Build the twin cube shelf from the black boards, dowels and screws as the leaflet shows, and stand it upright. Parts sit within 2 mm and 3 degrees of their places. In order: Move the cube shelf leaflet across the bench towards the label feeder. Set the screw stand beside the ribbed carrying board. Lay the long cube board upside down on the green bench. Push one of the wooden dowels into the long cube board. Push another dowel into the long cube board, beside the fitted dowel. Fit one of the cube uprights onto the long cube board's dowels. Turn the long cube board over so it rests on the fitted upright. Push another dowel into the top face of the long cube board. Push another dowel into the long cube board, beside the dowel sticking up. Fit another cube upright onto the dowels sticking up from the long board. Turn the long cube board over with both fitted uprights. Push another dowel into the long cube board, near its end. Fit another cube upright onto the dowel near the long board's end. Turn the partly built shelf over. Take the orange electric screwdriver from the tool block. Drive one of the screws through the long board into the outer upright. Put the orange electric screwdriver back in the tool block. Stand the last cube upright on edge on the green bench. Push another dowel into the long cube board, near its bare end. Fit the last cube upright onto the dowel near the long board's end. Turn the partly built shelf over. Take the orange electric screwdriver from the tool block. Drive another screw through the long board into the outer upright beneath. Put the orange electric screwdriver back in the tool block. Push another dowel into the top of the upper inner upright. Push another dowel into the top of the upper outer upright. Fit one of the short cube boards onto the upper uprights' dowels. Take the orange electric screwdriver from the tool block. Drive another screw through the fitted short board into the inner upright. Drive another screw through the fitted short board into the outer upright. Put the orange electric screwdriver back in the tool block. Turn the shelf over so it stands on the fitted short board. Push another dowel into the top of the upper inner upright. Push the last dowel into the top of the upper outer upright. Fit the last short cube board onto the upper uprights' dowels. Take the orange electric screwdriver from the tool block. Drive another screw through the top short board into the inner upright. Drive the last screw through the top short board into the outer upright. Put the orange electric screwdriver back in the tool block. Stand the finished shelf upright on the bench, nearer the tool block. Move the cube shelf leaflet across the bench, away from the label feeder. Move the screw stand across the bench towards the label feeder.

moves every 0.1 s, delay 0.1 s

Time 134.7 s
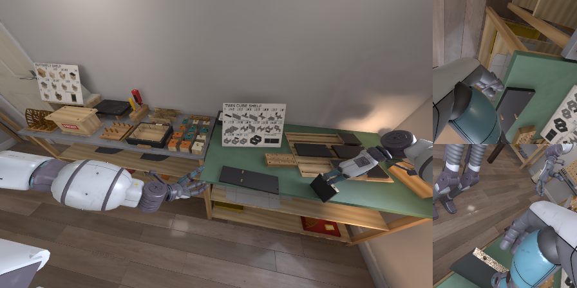C545 R637651340494598517403499476043t522527653i530589655m506590654e664564237 L481654345579500562500400500119t522513652i530371654m505370654e348564299

R499507501t500505500i500495500m500496500
R498513500t500506500i500494500m500495500
R498518500m500495500
R499522500t500501500m499500500
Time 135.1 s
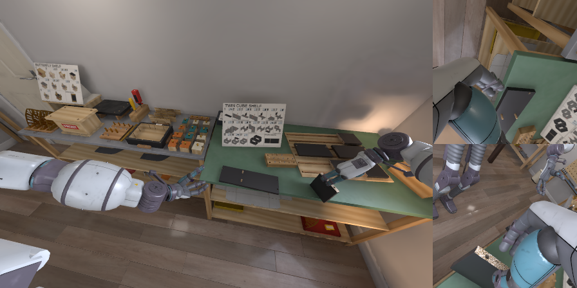C545 R637654340494598517403498476033t522532653i530584655m506586654e663565238 L481654345579500562500400500119t522513652i530371654m505370654e348564299

R500524500t500508498i500494498m500498499e497507506
R500521500500500499500t500501500i500499500m500499500e498504506
R500516500t500503499i500498499
R500509500t500508498i500495499m500497499
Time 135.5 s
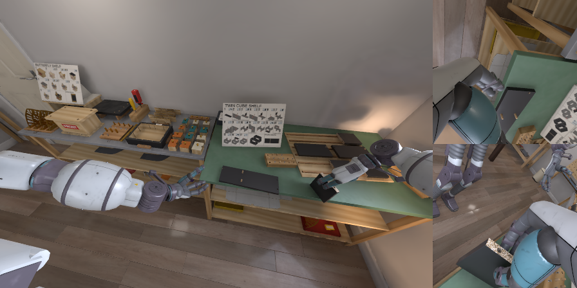C545 R637663340495598517403499476027t522536653i530581654m506584654e662568240 L481654345579500562500400500119t522513652i530371654m505370654e348564299

R500503500t500498500i500502500m500499500
Ri500503501
hold
hold
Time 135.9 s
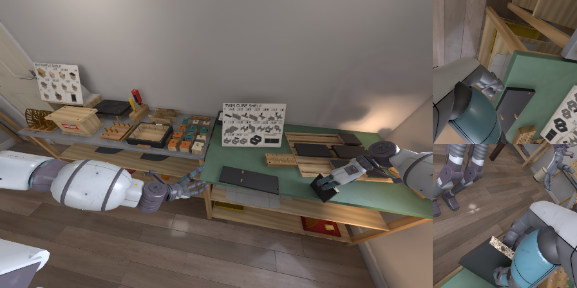C545 R637665340495598517403499476027t522535653i530582654m506583654e662569240 L480654345579500562500400500119t522513652i530371654m505370654e348564299

hold
Ri500499500
Rt500503500i500495500m500496500
Rt500504500
Ri500495500m500496500
Rt500503500i500495500m500496500
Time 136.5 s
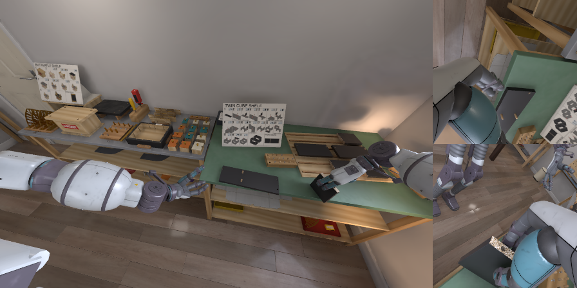C545 R637665340495598517403499476024t522536653i530579655m506580654e662569240 L481654345579500562500400500119t522513652i530371654m505370654e348564299

Rt500503500i500495500m500496500
Ri500494500m500496500
Rt500503500i500494500m500495500
Rt500498500i500499499
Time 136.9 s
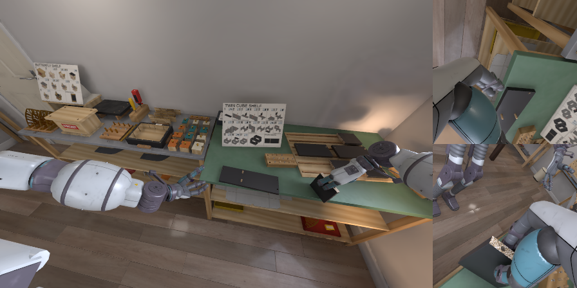C545 R637665340495598517403499476015t522539653i530573655m506576654e662569240 L481654345579500562500400500119t522513652i530371654m505370654e348564299

Ri500500499m500495500
Rm500495500
Rm500495500
Rt500506499i500498499m500500499
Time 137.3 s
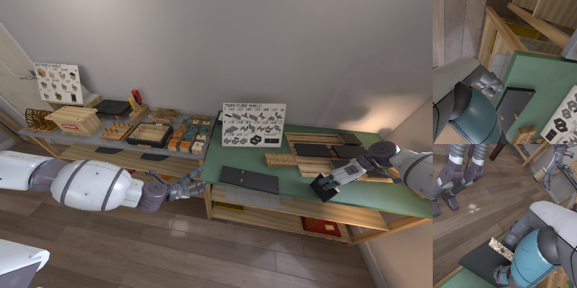C545 R637665340495598517403499476014t522537653i530572654m506570655e662569240 L481654345579500562500400500119t522513652i530371654m505370654e348564299

Rt501514497i500493498m500499498
Rt502521494i499489496m500497497
Rt501517495m500495498
Rt501516495i499489496m501493497
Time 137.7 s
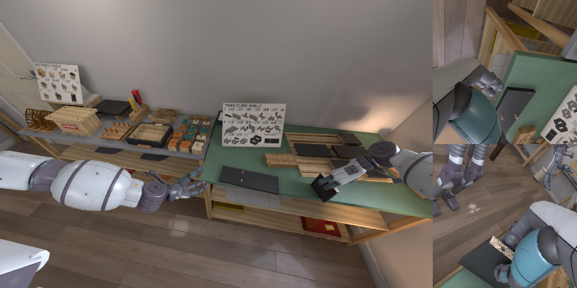C545 R637665340495598517403499476010t522541653i529571654m506571654e662569240 L481654345579500562500400500119t522513652i530371654m505370654e348564299

hold
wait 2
R500498500
R500495500
R500488500
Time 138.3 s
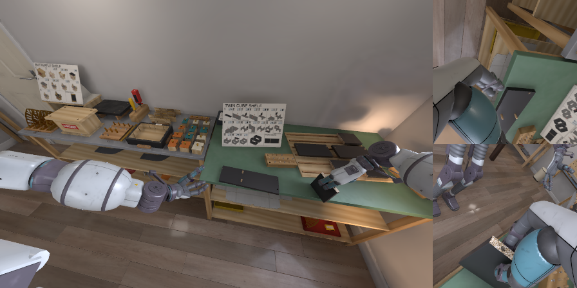C545 R637664340495598517403499476010t522540653i529571654m506570654e662569240 L480654345579500562500400500119t522513652i530371654m505370654e348564299

R499482500
R494477501500501500500
R486476503500502500500
R474478506500503500500
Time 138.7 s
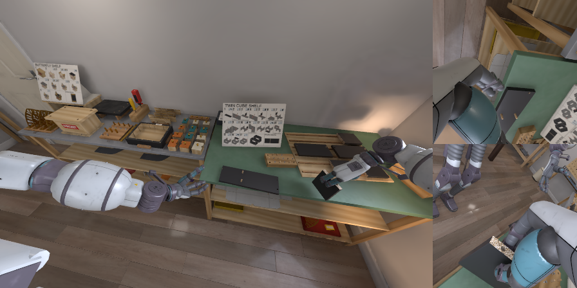C545 R634656341496598517403500477010t522540653i529571654m506570654e663566238 L480654345579500562500400500119t522513652i530371654m505370654e348564299

R465483509500505501500
R455489511500506501500e499497506
R451493511500507500500e498498509
R448495512500507500500e497501511
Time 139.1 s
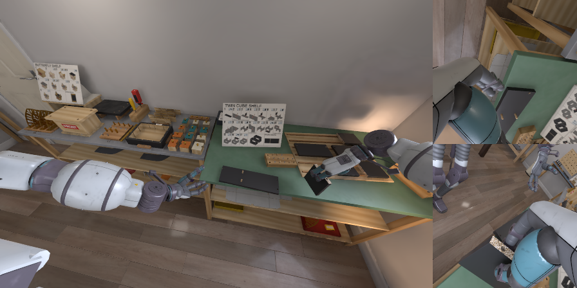C545 R620651344496599517401499484010t522540653i529571654m506570654e663565239 L480654345579500562500400500119t522513652i530371654m505370654e348564299

R447496511500507501500e496503512
R447496512501507501500e495504515
R448493512501507501500e495503516
R447495512500507501500e494504519
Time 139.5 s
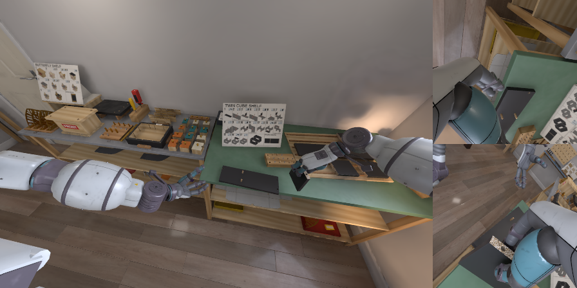C545 R599649349499599517400499494010t522540653i529571654m506570654e662566244 L481654346579499562500400500119t522513652i530371654m505370654e348564299

R448495512500507500500
R448494512501507500500
R448495512501507500500
R447496511501507501500e488503526
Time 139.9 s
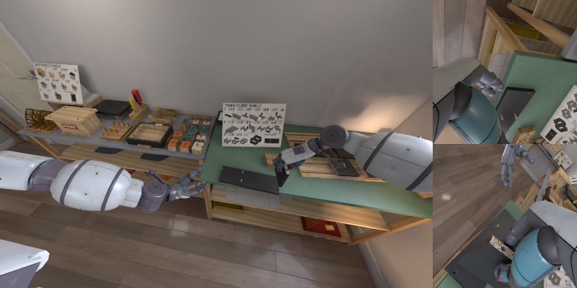C545 R577647354501599517400500504010t522540653i529571654m506570654e659567253 L480654345579500562500400500119t522513652i530371654m505370654e348564299

R447495512501507501500e487501529
R448494512501507501500e485501530
R448496512500507500500e483503531
R449495512500507500500e481503531
